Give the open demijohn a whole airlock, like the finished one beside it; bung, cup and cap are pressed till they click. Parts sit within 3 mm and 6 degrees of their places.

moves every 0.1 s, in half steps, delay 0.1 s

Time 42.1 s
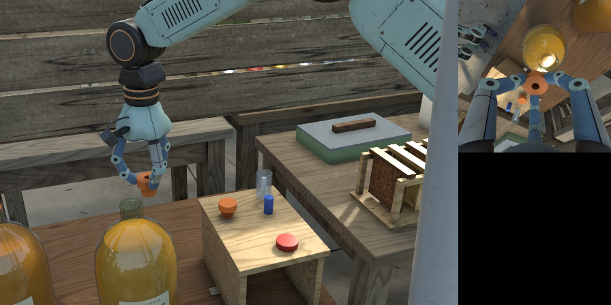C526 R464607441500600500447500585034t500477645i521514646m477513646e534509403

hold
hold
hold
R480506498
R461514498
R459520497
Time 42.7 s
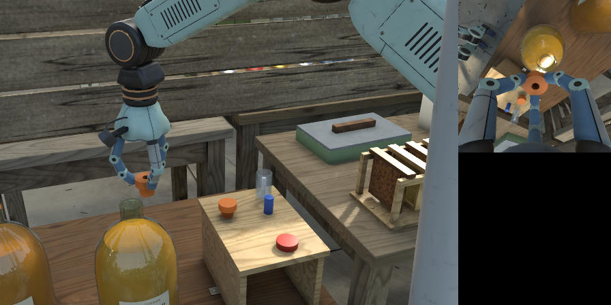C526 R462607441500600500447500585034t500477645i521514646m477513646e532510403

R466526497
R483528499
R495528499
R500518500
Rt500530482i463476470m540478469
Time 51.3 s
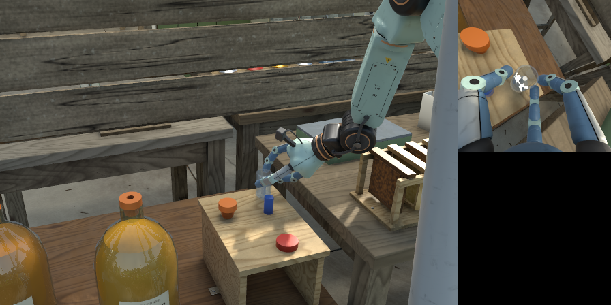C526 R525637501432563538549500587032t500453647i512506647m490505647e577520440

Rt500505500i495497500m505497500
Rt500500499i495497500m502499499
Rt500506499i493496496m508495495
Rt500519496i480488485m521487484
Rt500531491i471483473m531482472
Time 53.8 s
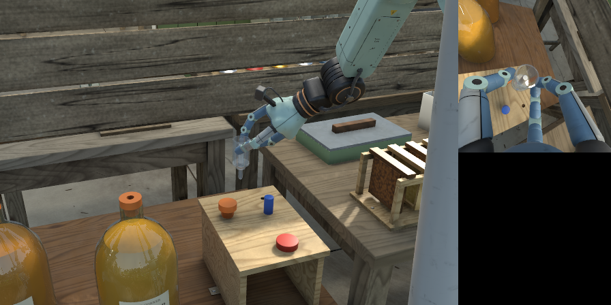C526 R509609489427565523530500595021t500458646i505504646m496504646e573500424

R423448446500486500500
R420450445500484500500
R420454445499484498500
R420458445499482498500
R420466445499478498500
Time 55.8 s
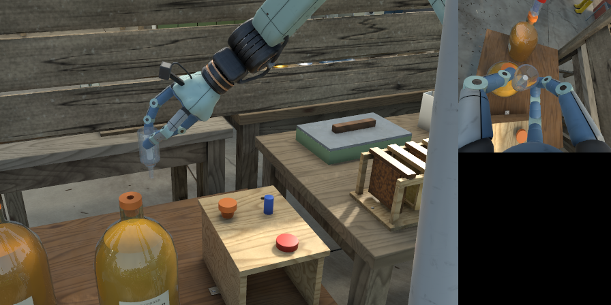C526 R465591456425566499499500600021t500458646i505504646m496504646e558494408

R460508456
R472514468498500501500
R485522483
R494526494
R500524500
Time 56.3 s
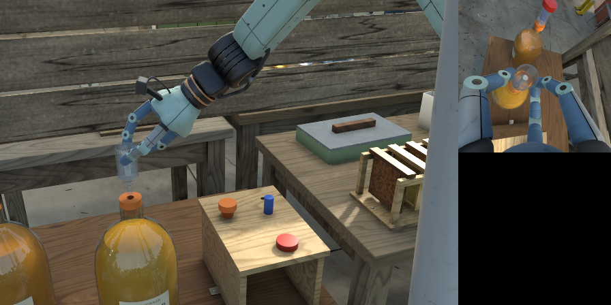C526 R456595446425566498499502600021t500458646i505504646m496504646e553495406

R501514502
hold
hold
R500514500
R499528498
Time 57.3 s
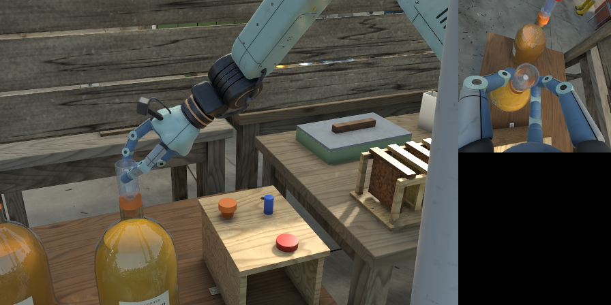C526 R456603446424565498499502600021t500458646i507504646m498504645e549500409

R493520500
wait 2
R493514500
R495506499
R497500499
R497496499
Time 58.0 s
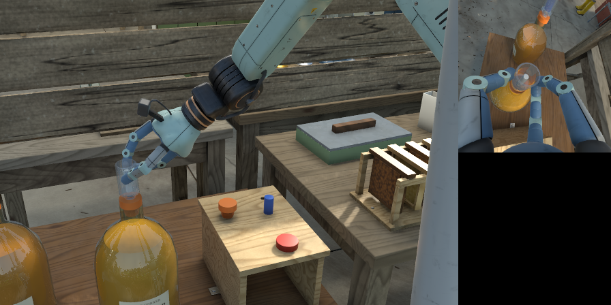C526 R456604446424565497499503600021t500458646i508504646m498504645e549500410

R497496499
hold
hold
Rt500488500i498499497m500497497
Rt500482499i508505500m491502500
Rt500477498m491503501
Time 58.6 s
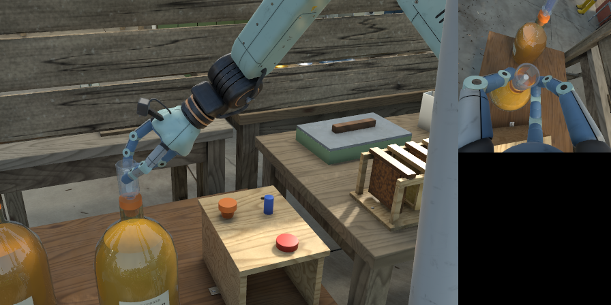C526 R456603446425566498499502600022t500457646i507504646m497504645e550499409

Rt500491499m489505502
Rt500506501m488505502
Rt500512502m490505502
Rm498501500
Rm503499500
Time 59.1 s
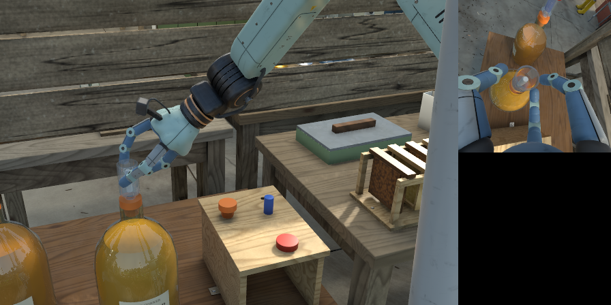C526 R456603446425566498499502600046t500446646i515509646m482510647e550499409

hold
hold
hold
R500482500
R505464504
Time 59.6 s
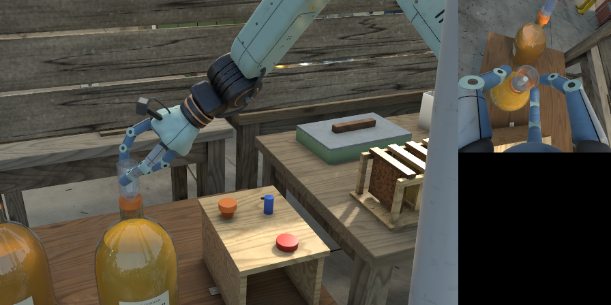C526 R456603446425566498499502600041t500449647i515509646m484509647e550499409

R527456514500504500500
R551460528500508500500
R572486539501512502500
R583514546502514503500
R583532546502514503500
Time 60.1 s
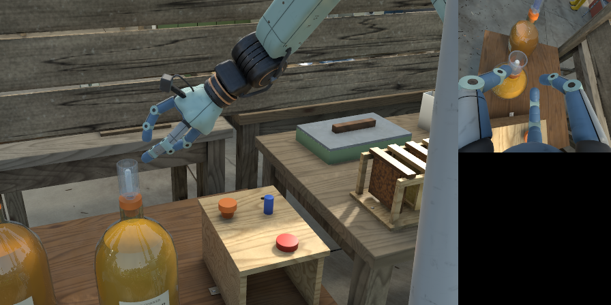C526 R468595453424565504506501600041t500449647i515509646m485509647e558493407

R583540546501512502500
R582544544501510502500
R582546544501510502500
R582546544500508500500
R580548543500508500500
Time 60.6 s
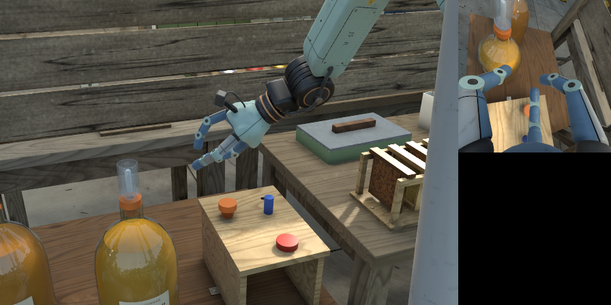C526 R491606466423563512516501599041t500449647i515509646m485509647e565495415

R578548544501508502500
R577550543501508502500
R578552542501508502500
R576552541501508502500
R572554539501510502500
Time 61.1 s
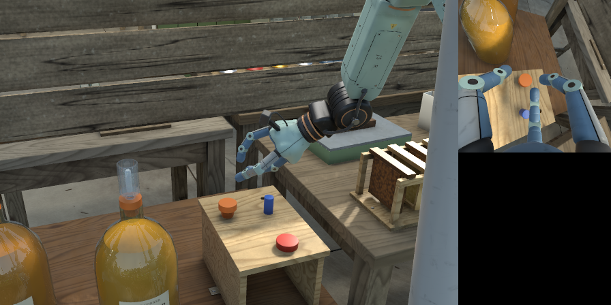C526 R512620478423562518523500597041t500449647i515509646m485509647e573503427

R565556535501512502500
R548548525501512502500
R530538515500512500500
R513522506
R504512502
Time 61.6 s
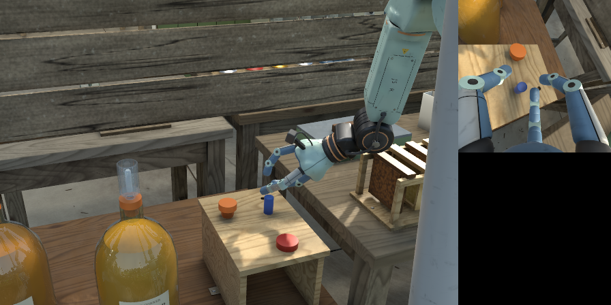C526 R526632485425560525532501595041t500450647i515509646m485509647e579514437

R501506502500502500500
hold
hold
hold
R500516500
R502532499
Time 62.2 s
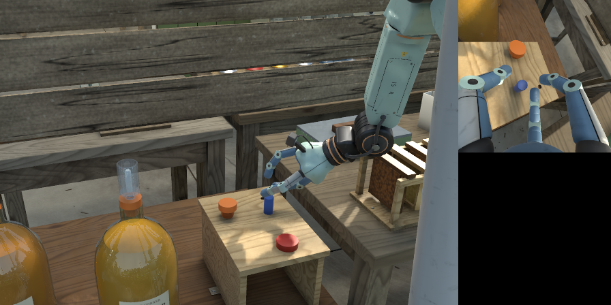C526 R526633485425560526533501594041t500449647i515509646m485509647e579515438

R502536499
R502532499
R502524499
R501512502
hold
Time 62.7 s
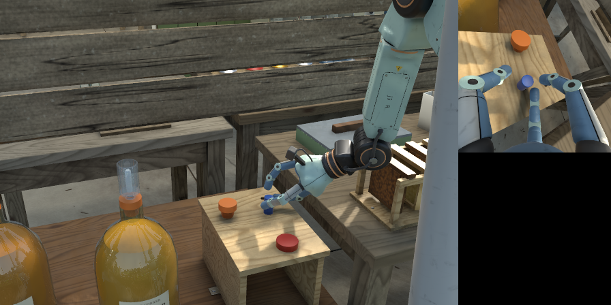C526 R526641485425560526533501594041t500450647i515509646m485509647e579521442

R500502500
hold
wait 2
Rt500505500i497498500m505497499
R500498500
Rt500505500i496498500m505497500
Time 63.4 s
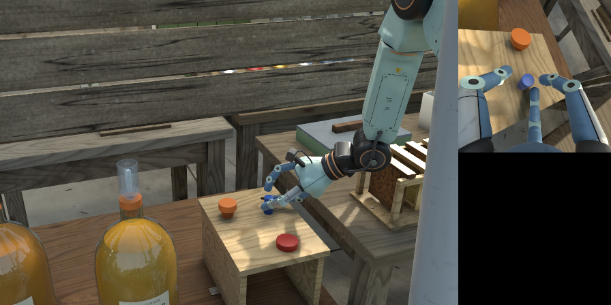C526 R526642485425560526533501594037t500452647i514508646m487508647e579522442

Rt500505500i496498500m504498500
Rt500505500i496498500m504498500
Rt500505500i496497500m505497500
Rt500505500i496497500
Rt500505500i496497500m504498500
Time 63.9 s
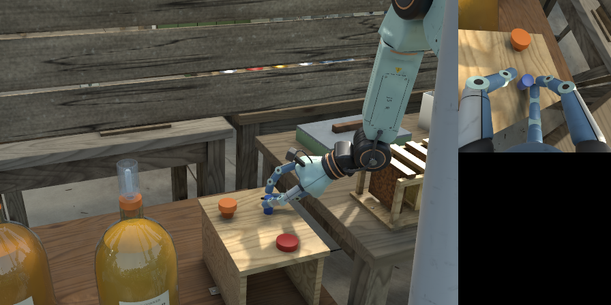C526 R526642485425560526533501594023t500460647i508505647m493504647e579522442

Rt500505500i495498500
Rt500505500
Rt500505500m503499499
R500498500t500505500i497499499
R499482498502496499500t500505500
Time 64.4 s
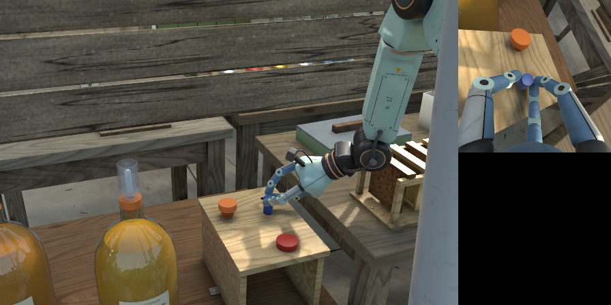C526 R526642485425560526533501594016t500467647i506503648m493503648e579522442

R492460495502494499500t500502499i494497497m506498497
R472440484499490498500t500505498i490495494m510495494
R451428473498488497500t500508497i486492491m514493491
R440424466500488496500m513493492
R435426465500490496500i487493492
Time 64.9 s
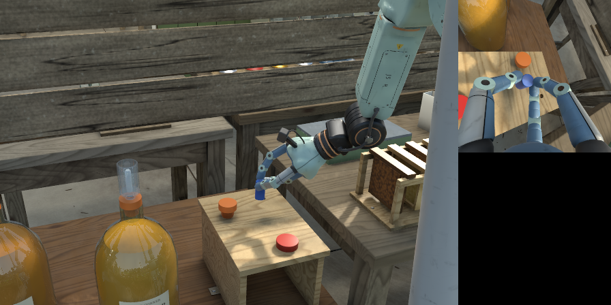C526 R519628481424562521526500597011t500469646i505502647m495502647e577512435

R431428462499492498500
R430430460499492498500
R427430460499492498500t500508497m513494492
R428432461499492498500
R427432460499492498500
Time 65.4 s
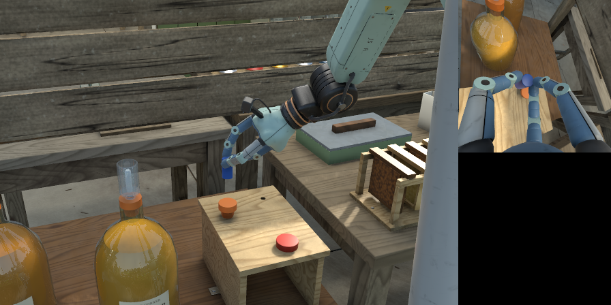C526 R500608470425564515519499598011t500469646i505502647m495501647e570497420

R426434458500492500500t500508498
R426438458500492500500
R423442457499492498500
R418446456498490497500
R415452455499490498500
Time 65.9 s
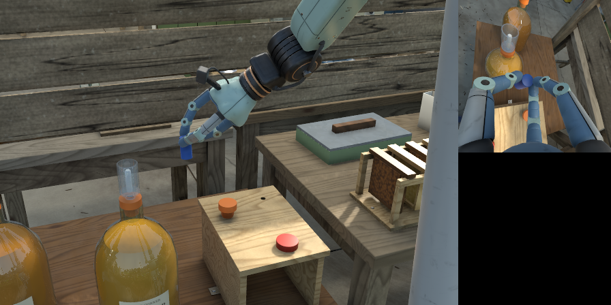C526 R479591458425566509511499599012t500469646i505502647m494501647e566489407

R417462454499488498500
R418474453498486497500
R431490462498488497500
R451502473499492498500
R473504486500496500500
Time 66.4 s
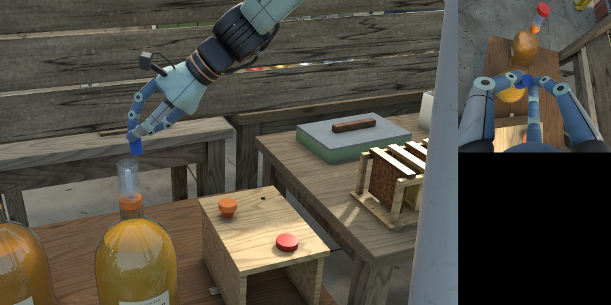C526 R459584446427568500500500600012t500469646i505502647m494501647e559489402

R490502494
R496502498
hold
hold
R500500500
hold
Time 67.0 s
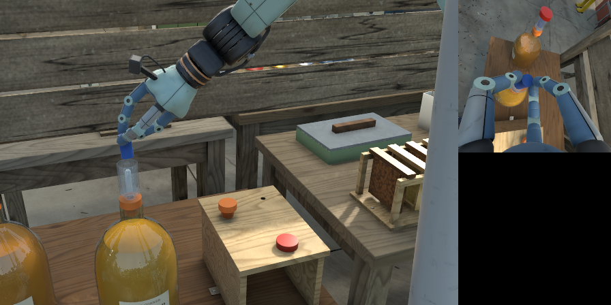C526 R456585444427568499499500600012t500469646i505502647m494501647e556490402

hold
R500504500510498508500
R500510500518498515500
R501518502516500511500
R501524502
R501528502
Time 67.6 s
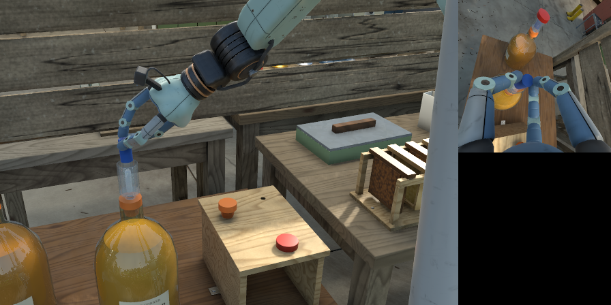C526 R456588445422562505499491600012t500469646i505502647m494501647e556491402

R500530500501500502500
R500528500
R500524500
R500514500
hold
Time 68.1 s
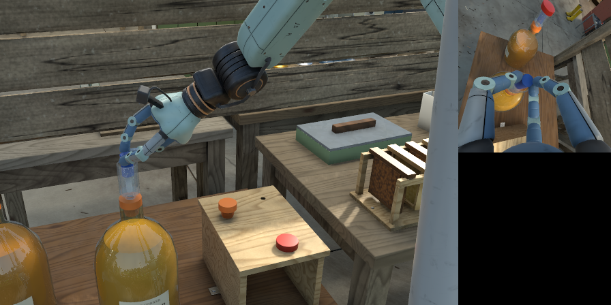C526 R456595445421562505499490599012t500469646i505502647m494501647e553494404

hold
R500500500
Rt500506498i490495494m511496494
R500498500t500502499i496498498m504499498
Rt500499500i501501500m499500500
R500496500t500497500i503502500m497501500
R500492500t500495500i505502500m495502500
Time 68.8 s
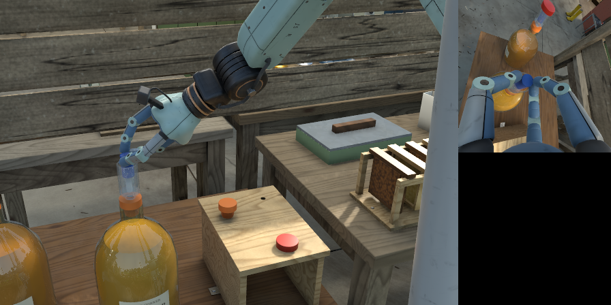C526 R456595445421562505499490599014t500468646i506503647m493502647e553494404

R504480500499500498500t500483500i523513499m476515499
R514468501500500496500t500482500i527516499m472518499
R536474502500502488500t500490500m478515499
R556490504498502480500t500501500
R568510504497500472500t500507500m497503500
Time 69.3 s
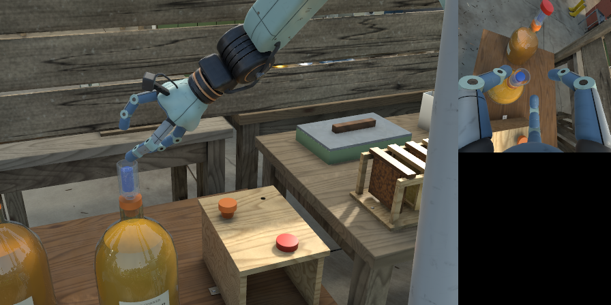C526 R462589445425566506499490600067t500450646i532518647m467518647e557490402

R573526505496502465500t500508500
R580540508496502465500t500506500
R586552507498502469500i500501500
R587558506498502473500
R587560506497500476500t500501500
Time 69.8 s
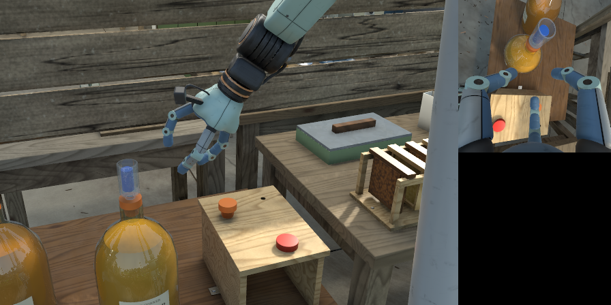C526 R483599447447585505498493600064t500459647i534520646m465520647e563487401

R586562507496500477500
R585564505497502479500
R585566505499502479500
R582564505499500479500
R580566506498500478500
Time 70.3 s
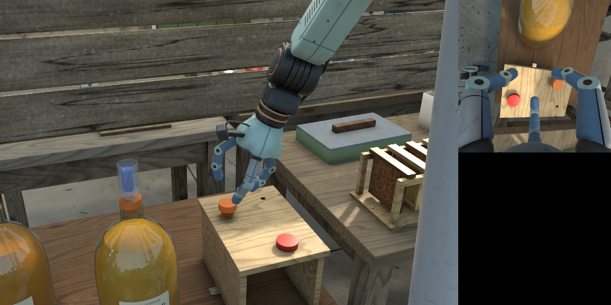C526 R507617449464593503498496600064t500460647i534520646m465520647e565489406

R578568505497502476500
R576570506497502472500
R569568506498502469500
R549558503498502469500
R529542501498502473500
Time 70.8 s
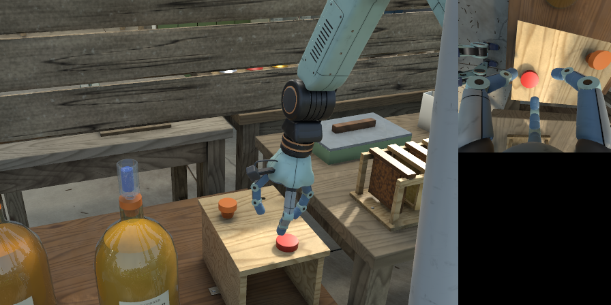C526 R528635450488599501499499600064t500460647i534520646m465520647e562497415

R515526502499500482500
R507512500499500491500
R503504501
R500504500
hold
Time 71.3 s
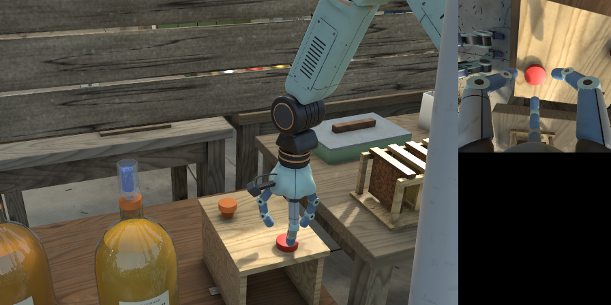C526 R531640451499600500499500600064t500460647i534520646m465520647e558501418

hold
hold
R500514500
R500526500
R501530502
R501528502
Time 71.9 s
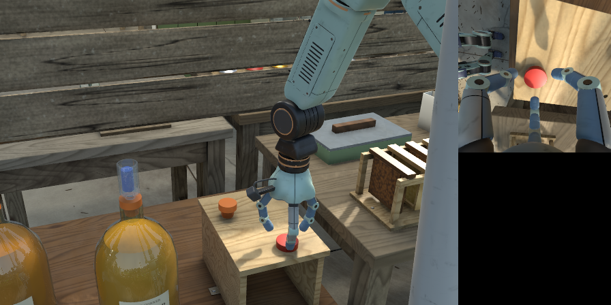C526 R531643451499600500499500600064t500460647i534520646m465520647e557504420

R500518500
R500508500
R500504500
hold
hold
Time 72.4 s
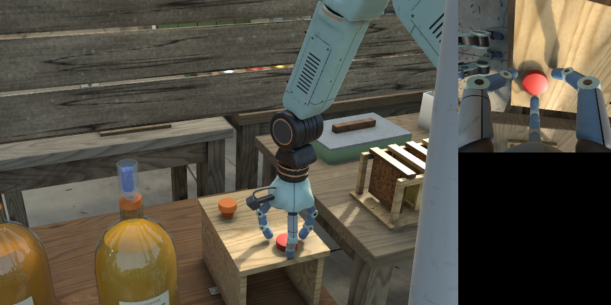C526 R531648451499600500499500600064t500460647i534520646m465520647e556507422

hold
R501502502t500505500i496497500m504497500
R503504501
R503504501t500505500m504497500
Rt500505500i496498500m505498500
Rt500505500i496498500m505498500
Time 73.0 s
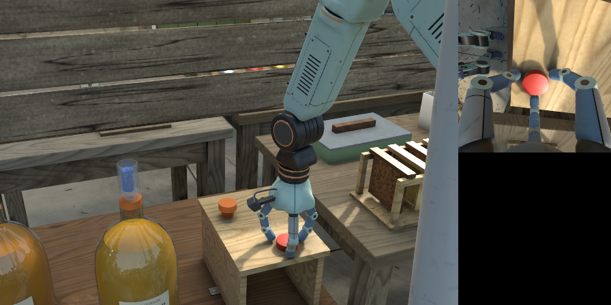C526 R532649451499600500499500600054t500465647i531517646m470517647e556507423

Rt500505500i496498500m505498500
Rt500505500i496498500m504497500
R498496501t500505500i496498500m504497500
R497480499t500501500i499499500m501499500
R492460498t500513495i483490493m518490492
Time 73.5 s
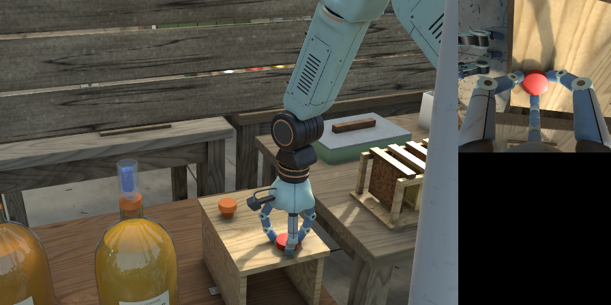C526 R532648451499600500499500600043t500472647i527516647m474515647e556507422

R472440496499500498500t500525487i468481481m532482480
R449426493t500534480i460477470m540477469
R435420492t500532482m538478472
R429422491
R426424489t500530483i461478472
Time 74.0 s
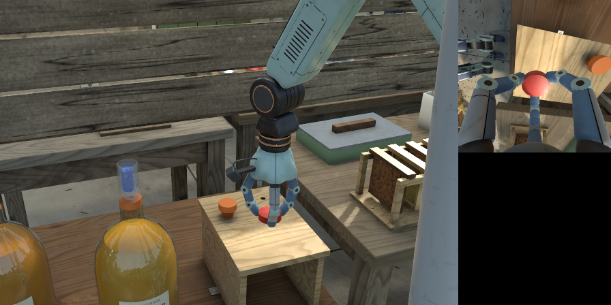C526 R520629450500600500499500600038t500475645i525514645m477514645e557498413

R424426490m538478472
R422428491
R423430488
R421432489
R418432488
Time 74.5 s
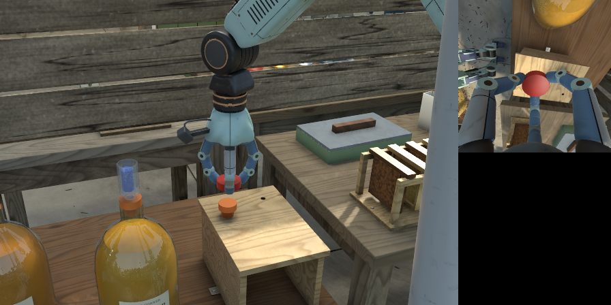C526 R499609446500600500499500600038t500475645i525515645m477514645e554494405

R417438489
R414442489
R411450488
R414458489
R428476492
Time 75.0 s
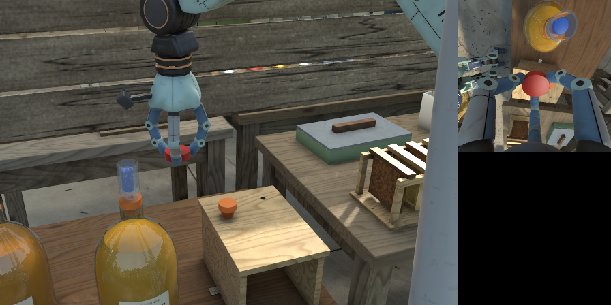C526 R476593443501600500499500600038t500475645i525515645m477514645e545497401

R448490494
R469498495
R486500497
R496500500
R498500501
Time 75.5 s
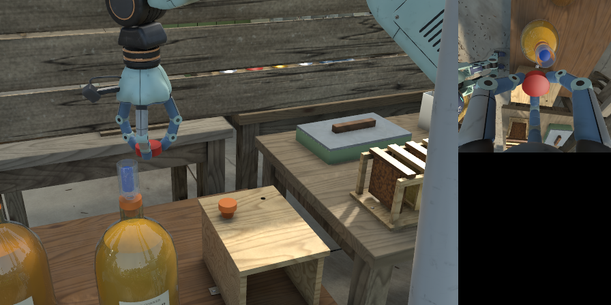C526 R465591441500600500499500600038t500475645i525515645m477514645e538503401

R498500501
hold
Ri461477472m539479473
hold
R497502499
R486504499
R471506499
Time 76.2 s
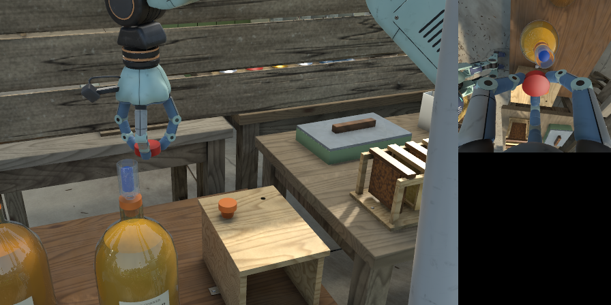C526 R465591441500600500499500600038t500475645i525514645m477514645e537504401

R459510497
R456514496
R470518497
R486522499
R496524500
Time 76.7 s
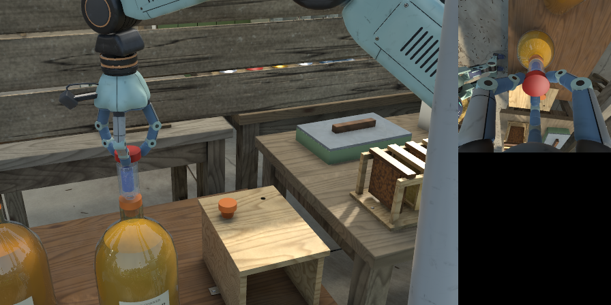C526 R456594441501600500499500600038t500475645i525514645m477514645e530512402

R500522500
R501514502
hold
R500500500t500529484i460478471
hold
